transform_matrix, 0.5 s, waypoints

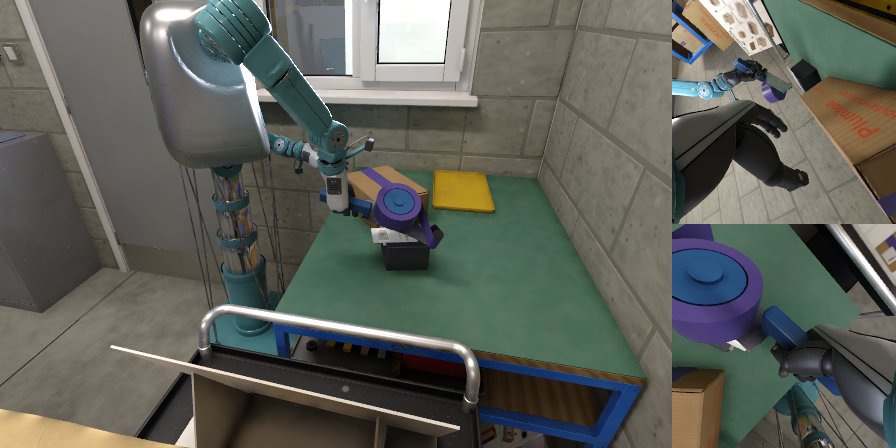R 235 -451 979, 47 59 -66, -38 -54 -75, 0, tips 43 74 100, 20 38 99, 3 36 68. L 352 -179 986, 93 -36 -11, 35 93 -7, 70, tips 15 -5 124, 21 -89 125, 4 -89 125. Base. Camera -134 -1227 1409, 35 80 -49, 91 -41 -3
right matrix: 0.795 -0.378 0.475 0.235 -0.606 -0.539 0.585 -0.451 0.034 -0.753 -0.657 0.979; gripper: 0.000; thumb: 0.043 0.074 0.100; index: 0.020 0.038 0.099; middle: 0.003 0.036 0.068
left matrix: -0.125 0.351 0.928 0.352 -0.031 0.933 -0.357 -0.179 -0.992 -0.073 -0.106 0.986; gripper: 0.070; thumb: 0.015 -0.005 0.124; index: 0.021 -0.089 0.125; middle: 0.004 -0.089 0.125
base: 0.000 0.000 0.000

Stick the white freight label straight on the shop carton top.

right matrix: 0.851 -0.475 0.223 0.152 -0.525 -0.776 0.350 -0.537 0.007 -0.416 -0.910 0.904; thumb: 0.039 0.088 0.087; index: 0.019 0.030 0.092; middle: 0.002 0.041 0.063
left matrix: -0.125 0.351 0.928 0.352 -0.032 0.933 -0.357 -0.178 -0.992 -0.074 -0.105 0.986
